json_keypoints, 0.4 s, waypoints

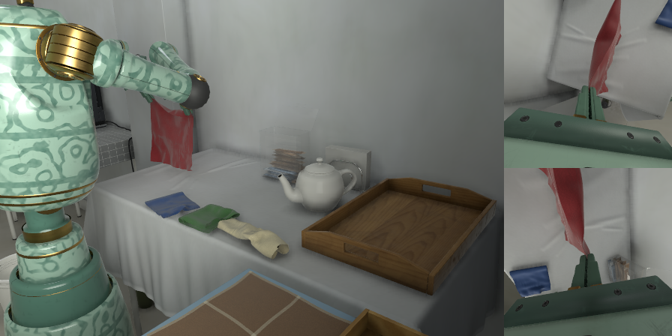R 522 -5 254, 36 0 -93, 93 2 36, 2. L 518 220 280, 36 -31 -88, -93 -7 -36, 2. Base. Camera -334 -1142 495, 68 66 -31, 69 -72 -5
{"right": {"points": [478.6, -5.2, 365.7, 511.8, -4.8, 249.8, 532.1, -4.5, 257.7]}, "left": {"points": [475.1, 256.8, 386.1, 508.4, 219.4, 276.5, 528.6, 220.8, 284.3]}, "base": [0.0, 0.0, 0.000]}

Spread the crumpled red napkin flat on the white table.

{"right": {"points": [479.8, -5.9, 374.4, 515.3, -5.7, 259.3, 533.8, -5.8, 266.8]}, "left": {"points": [479.9, 256.6, 394.8, 515.5, 219.4, 285.9, 534.9, 220.7, 293.8]}, "base": [0.0, 0.1, 0.000]}
